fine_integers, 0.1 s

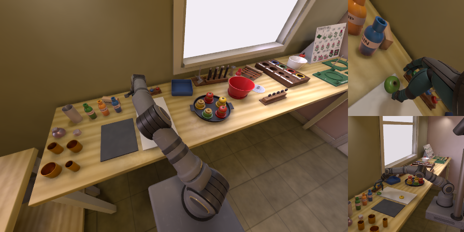R 674 129 63, 0 0 -100, 98 20 0, 58, tips 12 4 105, 20 75 105, 6 75 106. Base. Camera 13 131 613, 61 -24 -76, -36 -93 0
67418,12899,6331,19828,24336,-65,5809,1246,398,10468,2021,7461,10542,574,7474,10555,0,0,0

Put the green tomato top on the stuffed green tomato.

67470,13071,5874,19750,24390,-39,5838,1246,423,10468,2018,7481,10541,570,7494,10557,6,-4,-1
